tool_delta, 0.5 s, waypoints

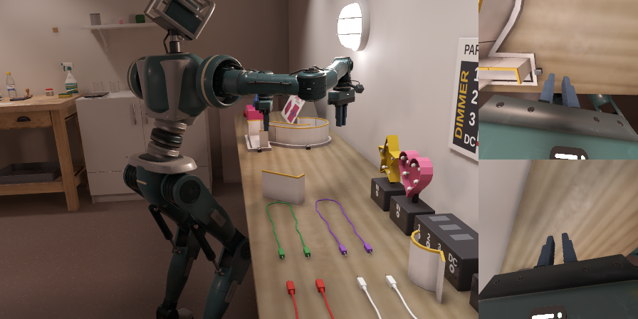R 365 319 1498, 0 100 0, -72 0 -70, 16. L 100 370 1706, 0 100 0, -16 0 -99, 16. Base. Camera 494, -1 28 96, 100 5 0

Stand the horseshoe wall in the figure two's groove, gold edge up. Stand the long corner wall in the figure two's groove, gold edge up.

R500500500500500498500 L500500500 B474468462
